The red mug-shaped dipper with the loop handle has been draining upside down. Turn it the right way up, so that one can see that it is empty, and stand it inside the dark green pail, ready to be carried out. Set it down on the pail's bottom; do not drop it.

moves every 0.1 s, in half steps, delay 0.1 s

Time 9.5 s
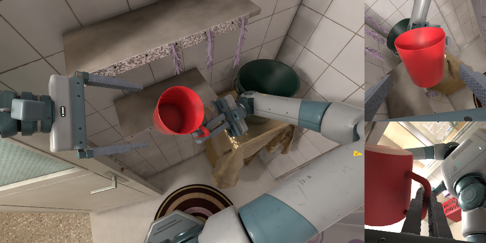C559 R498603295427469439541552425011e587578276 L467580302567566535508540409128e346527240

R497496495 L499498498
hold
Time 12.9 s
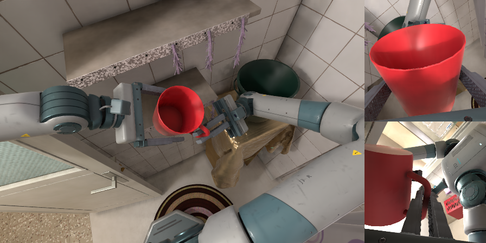C559 R498602295428468439542551425011e587578276 L486599312567567531509535407119e366532254

L498500496
L498498496500500500497
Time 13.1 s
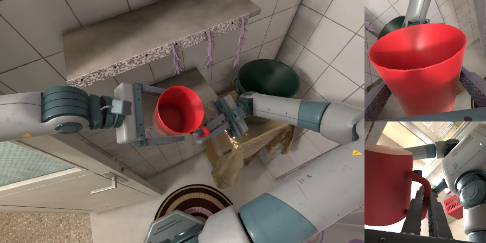C559 R498602295428468439542551425011e587578276 L486600312567567531509535407116e366532255

hold
L498498496500500500497
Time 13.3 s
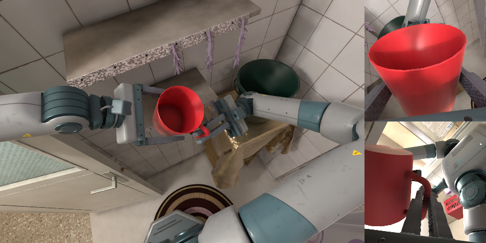C559 R498602295428468439542551425011e587578276 L486600312567567531509535407113e366532255

hold
L498498496502500499497
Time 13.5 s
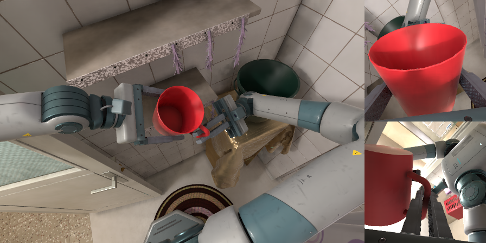C559 R498602295428468439542551425011e587578276 L486600312567567531509534407110e366532255

hold
L498498496500500500497
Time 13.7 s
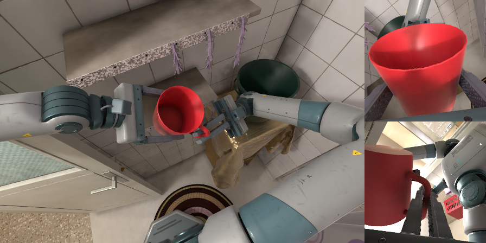C559 R498602295428468439542551425011e587578276 L486600312567567531509535407107e366532255

hold
L499498494500500500497
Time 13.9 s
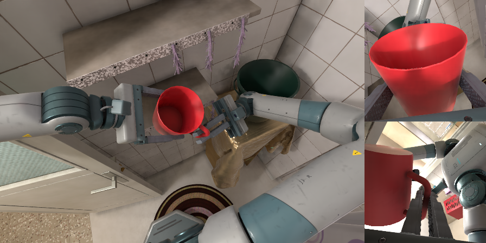C559 R498602295428468438542551425011e587578276 L486600312567567532509535407106e366532255

hold
hold
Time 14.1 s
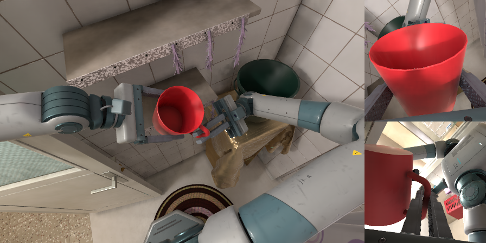C559 R498602295428468439542551425011e587578276 L486600312567567531509535407106e366532255

R498498496500500500529
hold
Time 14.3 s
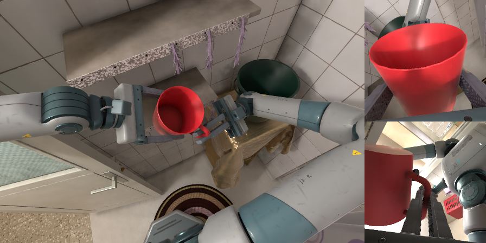C559 R498602295428468438542551425011e587578276 L486600312567567532509535407106e366532254

L498498496
L499498498500500500497
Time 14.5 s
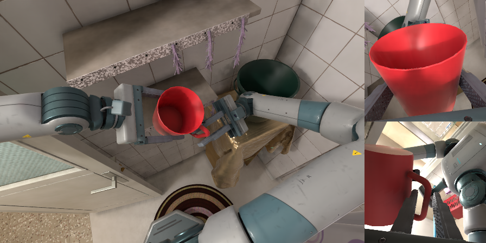C559 R498602295428468438542551425040e587578276 L486600311567567532509535407105e366532254

hold
R509502504 L498498496500500500497
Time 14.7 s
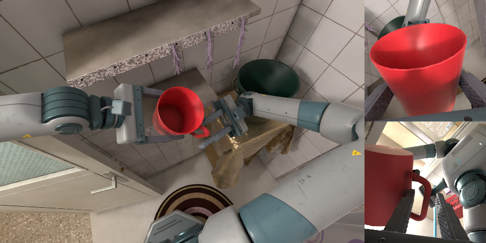C559 R498602295428468438542551425040e587579276 L486600312567567532509535407105e366532255

R523508515
R541512528504500500500e503518505 L497498495500500500497
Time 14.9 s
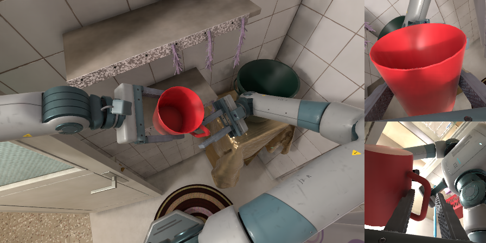C559 R498602295428468438542551425040e587579276 L486600312567567532509535407104e366532255

R554512535511502499500
R556492525531502495500
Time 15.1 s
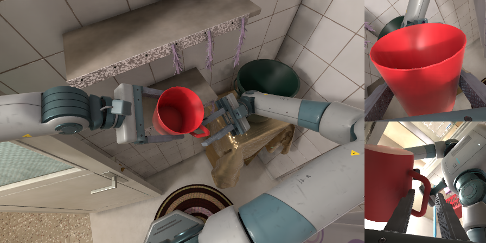C559 R501603298428469438542551425040e587580277 L486600312567567531509535407104e366532255

R548466507554504491500 L498496496500500500497
R539440489571504486500
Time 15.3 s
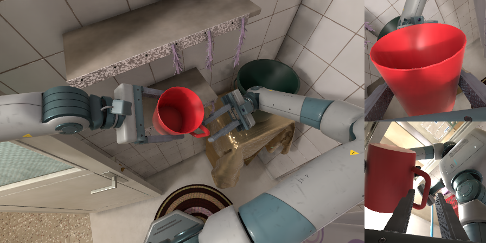C559 R506604301427473437542555428040e587579277 L486600312567567531509535407104e366532255

R533428481579504484500
R533426481584504484500
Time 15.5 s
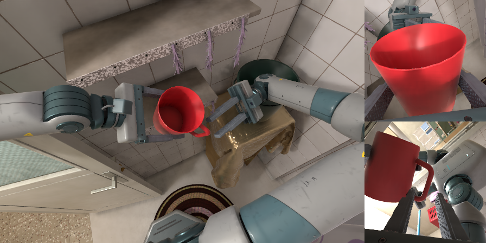C559 R510600301425488435543567439040e587571272 L486600312567568531509534407104e366532255

R532426484584504484500e493420416
R529430487584502484500e492430414
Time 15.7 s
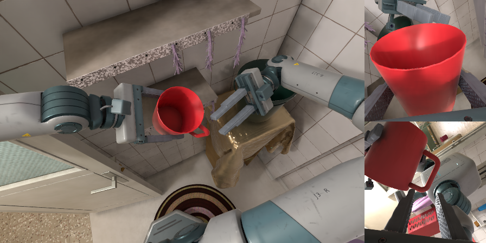C559 R513594300424507435545578456040e586563265 L486599311567567531509535407104e366532255

R522434491583500482500
R508440494582498481500
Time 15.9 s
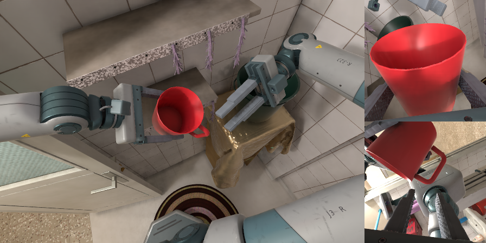C559 R515588299424526440548584475040e586556258 L486599311567567531509535407104e366532255

R495444494582496481500 L498498496
R479452495581492479500
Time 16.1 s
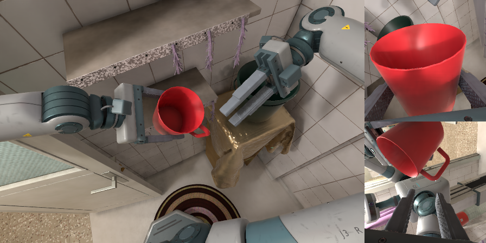C559 R517583299426543448553585496040e585552250 L486600312567568531509534407104e366532255

R467458497580490477500e482458435
R454464499578488473500
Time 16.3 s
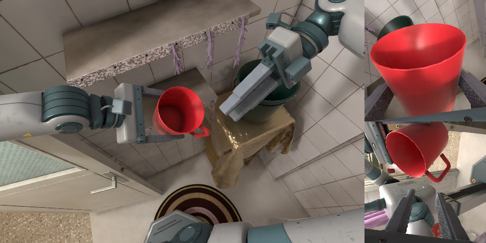C559 R516579299430559459557580517040e585549244 L486600312567567531509534407104e366532255

R446466500578486472500
R440468501579484471500e480470447
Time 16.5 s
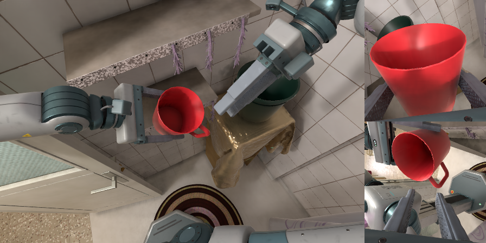C559 R513576299436572472562570537040e583544239 L486600312567567531509535407104e366532255

R438468502579482471500e492486459
R438468502576484473500e498496470
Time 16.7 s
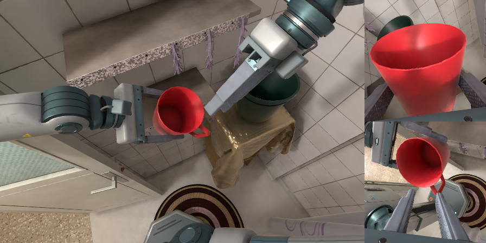C559 R508573299444581487565554554040e581541234 L486600312567567531509534407104e366532255

R441466503572484474500e503502479
R450470503560488481500e499500480
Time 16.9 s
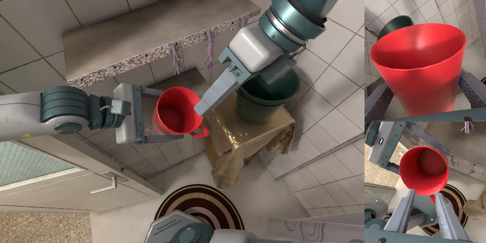C559 R503571299451587503565534568040e580540230 L486600312567567531509534407104e366532255

R461476502546490485500e497496481
R475484499529494492500e497496486
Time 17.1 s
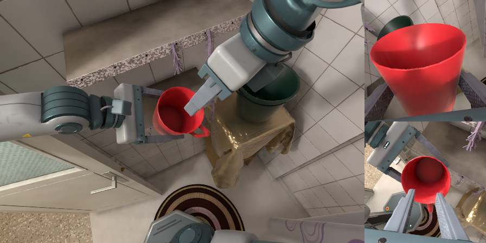C559 R498568300457588518564516575040e580540229 L486600312567568531509535407104e366532255

hold
hold
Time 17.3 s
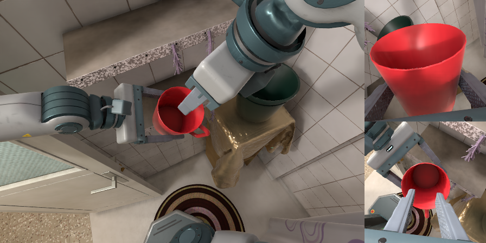C559 R496567300459587527563506578040e579539227 L486600312567567531509535407104e366532255

hold
R495508498503496501540
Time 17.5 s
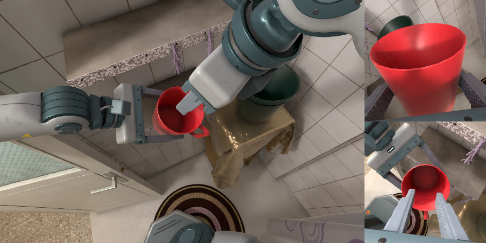C559 R495567300459587528562504578040e580539226 L486600312567567531509535407104e366532255

R489518501503492501540
R486526503504490500540
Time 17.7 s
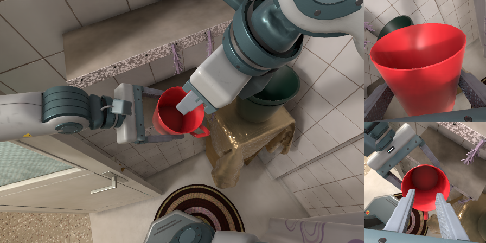C559 R495567301459587529562503579052e580539226 L486600312567567531509534407104e366532255

R484528504504490500540
R485530505504492500536
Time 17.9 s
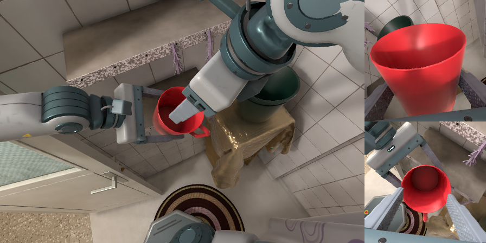C559 R494569301458586528560503580092e581541228 L486600312567567531509535407104e366532255

R483532506
R481536507
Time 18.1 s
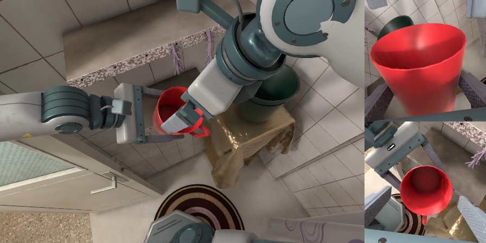C559 R493572302457586528557502582128e582542229 L486600312567567531509535407104e366532255

R478538509
R479540511
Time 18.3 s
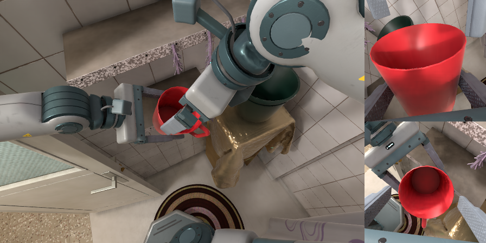C559 R491575303457586528557501582128e582542231 L486600312567567531509535407104e366532255

R479536511
R485526505
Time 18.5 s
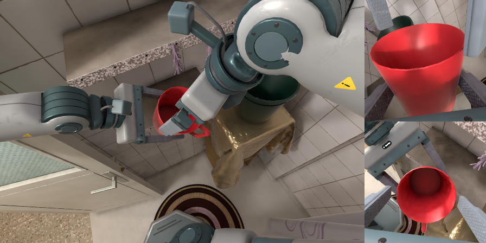C559 R490578304457586528557501582128e582542232 L486600312567567531509535407104e366532255

hold
hold
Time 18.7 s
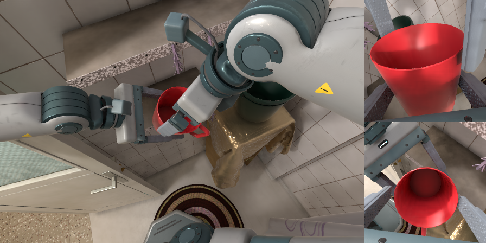C559 R488581305457586528557501582128e581542234 L486600312567567531509535407104e366532255

hold
hold
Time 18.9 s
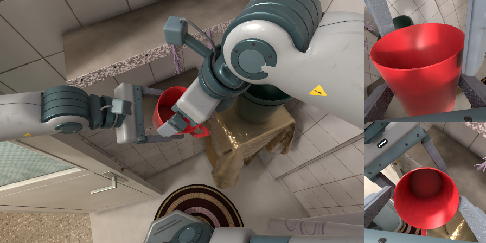C559 R488582305457586528557501582128e582542234 L486600312567567531509534407104e366532255

hold
R496500497500498500497
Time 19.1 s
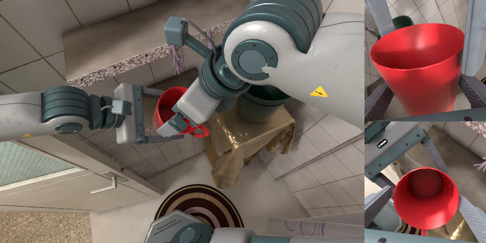C559 R488582305457586528557501582128e582542234 L486600312567567531509535407104e366532255

R495502498
R495502498500500500497
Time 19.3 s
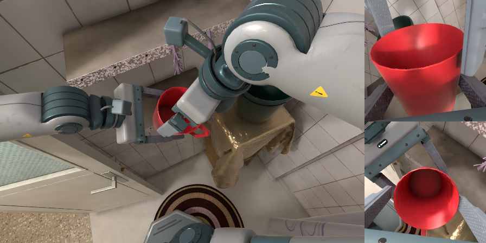C559 R488582305457586528556501583125e582542234 L486600312567567531509535407104e366532255

R496502497
R496502497500500500497
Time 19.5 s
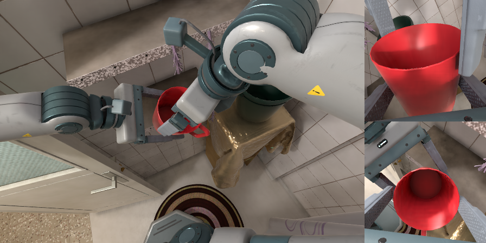C559 R488582305457586528556501583122e582542234 L486600312567567531509534407104e366532255

R496502497
R496502497500500500497
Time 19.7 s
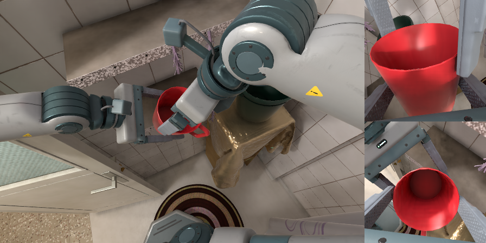C559 R487583305457586528556501583119e581542234 L486600312567567531509534407104e366532255

hold
R498500496500500500497
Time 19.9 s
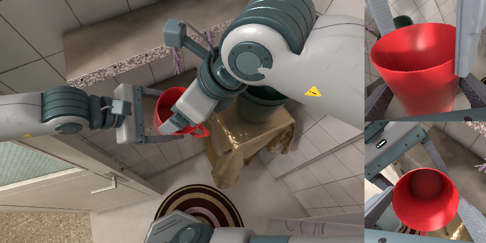C559 R487583306457586528556501583116e581542235 L486600312567567531509535407104e366532255

hold
R497498495500500500497 L498498496502500499497
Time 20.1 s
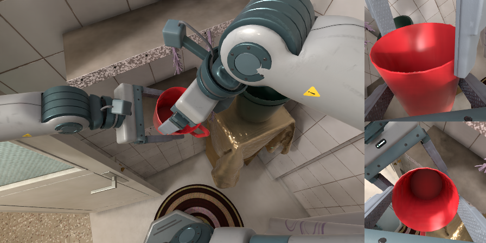C559 R487583306457586528556501583115e581542235 L486600312567568531509535407104e366532255

hold
R497498495500500500497
L498498496500500500497
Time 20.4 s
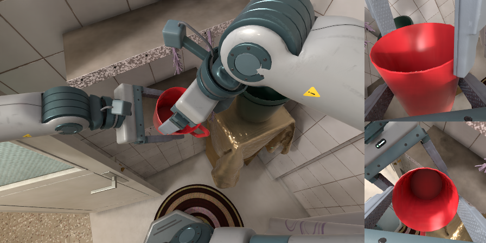C559 R487583306457586528556501583114e581542235 L486600312567567532509535407103e366532255

R498498496500500500497
hold
R500498496500500500497
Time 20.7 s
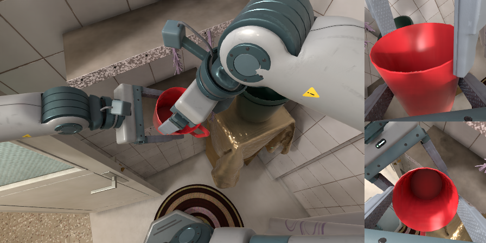C559 R487583306457586528556501583113e581542235 L486600312567567532509535407103e366532255

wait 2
R498498496500500500497
L498496496499500498525
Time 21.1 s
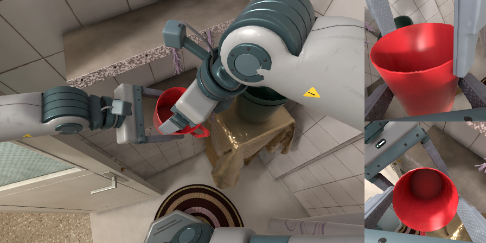C559 R487583306457586528557501582113e581542235 L486600312567567531509535407103e366532255

hold
hold
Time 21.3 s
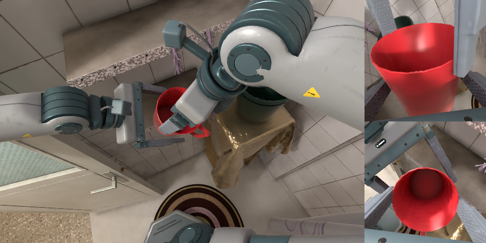C559 R487583306457586528556501582113e581542235 L486600312567567531509535407128e366532255

hold
R500500496
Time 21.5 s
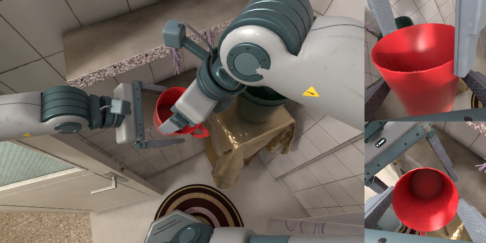C559 R487583306457586528556501582113e581542235 L486600312567567531509534407128e366532255

R512510501
R527524509
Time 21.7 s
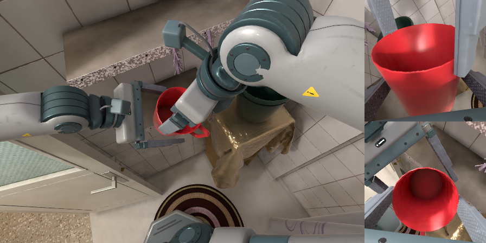C559 R487584306457586528557501582113e581542235 L486599312567567531509534407128e366532255

R553546520500498500500
R577560532499494498500
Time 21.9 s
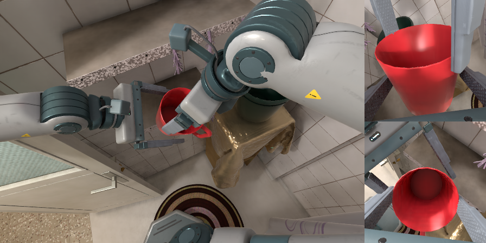C559 R490586307457586528556501583113e583544235 L486599311567567531509534407128e366532255

R602556547496482493500e546586537 L501500497
R619544558493472486500
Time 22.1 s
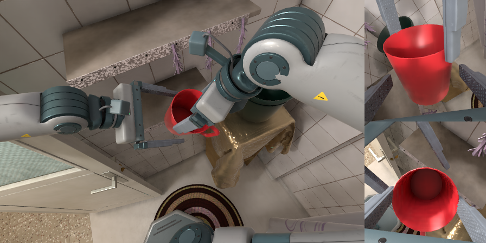C559 R497591310456586527555502584113e587551237 L486599312567567531509534407128e366532255

R628528565490462480500
R631518568487456480500
